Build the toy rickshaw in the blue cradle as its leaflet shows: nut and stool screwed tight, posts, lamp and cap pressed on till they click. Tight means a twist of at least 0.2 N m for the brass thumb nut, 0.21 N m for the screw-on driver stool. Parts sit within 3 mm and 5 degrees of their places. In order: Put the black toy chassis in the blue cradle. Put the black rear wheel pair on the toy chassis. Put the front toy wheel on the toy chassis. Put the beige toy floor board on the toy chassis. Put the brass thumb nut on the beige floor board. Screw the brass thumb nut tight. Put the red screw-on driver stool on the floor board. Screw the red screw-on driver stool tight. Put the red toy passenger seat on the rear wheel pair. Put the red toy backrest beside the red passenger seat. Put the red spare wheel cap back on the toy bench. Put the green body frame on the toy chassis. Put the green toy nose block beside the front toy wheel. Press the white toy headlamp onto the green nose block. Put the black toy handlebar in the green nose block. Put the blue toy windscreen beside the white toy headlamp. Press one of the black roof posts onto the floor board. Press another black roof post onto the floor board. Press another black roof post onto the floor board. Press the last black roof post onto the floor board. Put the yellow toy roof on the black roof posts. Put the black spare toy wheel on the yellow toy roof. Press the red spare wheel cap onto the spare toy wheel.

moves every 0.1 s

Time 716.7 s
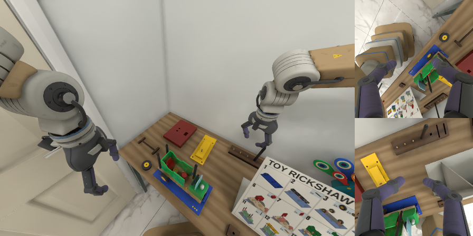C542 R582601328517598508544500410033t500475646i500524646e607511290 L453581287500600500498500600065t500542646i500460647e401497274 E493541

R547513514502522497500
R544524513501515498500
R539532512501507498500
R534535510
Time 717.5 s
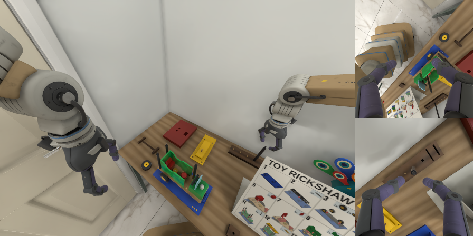C542 R609620336521598504521499402033t500475646i500524646e614525290 L453581287500600500498500600065t500542646i500460647e401497273 E493541

R499499499501500500500
R498498499
hold
R499502499
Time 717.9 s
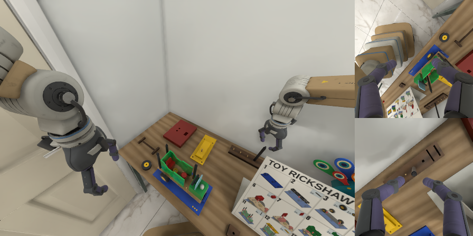C542 R609620336521598505521500402033t500475646i500524646e615525290 L453581287500600500498500600065t500542646i500460647e401497273 E493541

R500507499
R501513499e500514504
R502516499501500499500e502519503
R503517499e501518503
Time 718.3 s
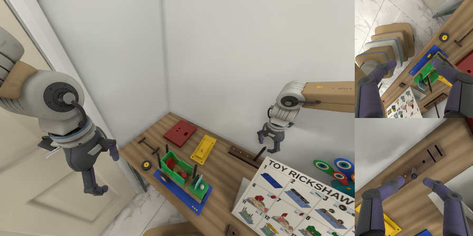C542 R610626336522597505521500402033t500475646i500524646e615530291 L453581287500600500498500600065t500542646i500460647e401497273 E493541

R502514499e501515502
R501509499
R501506499
R500503499
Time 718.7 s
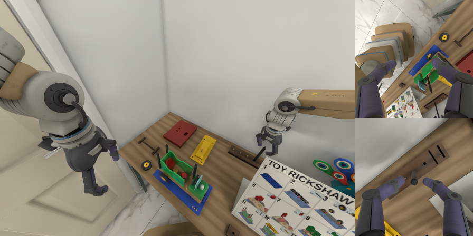C542 R610631336522597505521501402033t500475646i500524646e616535291 L453581287500600500498500600065t500542646i500460647e401497274 E493541

hold
hold
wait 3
R498498499
hold
